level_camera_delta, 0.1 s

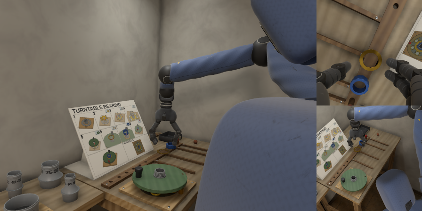R 48 345 1065, 0 100 -1, -98 1 21, 78, tips 0 -52 177, 15 48 178, -15 48 178. Base. Camera 417, 1 15 99, 100 -4 0

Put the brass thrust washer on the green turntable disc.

R500504500501500500496t500502500i500499500m500499500 B500500500
